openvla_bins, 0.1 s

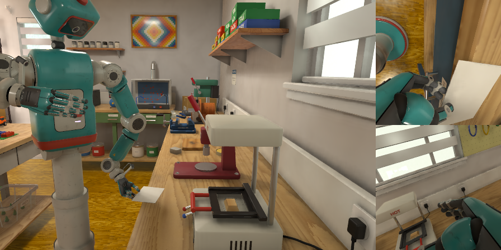R -233 -47 516, 65 17 74, 73 10 -67, 63, tips 10 -8 81, 14 69 82, 3 70 83, -8 70 80, -19 69 68. L -193 264 970, 85 17 -51, 5 -97 -24, 12, tips 10 -21 81, 15 -43 83, 4 -43 82, -6 -26 43, -14 -26 39. Camera 459, 1 -98 -20

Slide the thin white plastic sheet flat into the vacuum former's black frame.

128 128 128 128 128 128 255 128 128 128 128 128 128 128 128 128 128 128 128 128 128 128 128 128 128 128 128 128 29 128 128 128 128 128 128 128 128 128 128 128 128 128 128 128
